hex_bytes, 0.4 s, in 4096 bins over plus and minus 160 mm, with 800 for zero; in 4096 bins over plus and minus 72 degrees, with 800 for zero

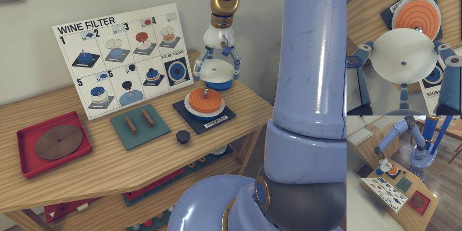R 134 394 617, 0 100 2, -90 -1 44, 127, tips 0 -73 148, 62 35 147, -61 35 148. Base. Camera 526, 0 70 71, 100 0 0

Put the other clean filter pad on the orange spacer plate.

ADA7E78298008008003538008008008008008007EE7FA7F6800800800
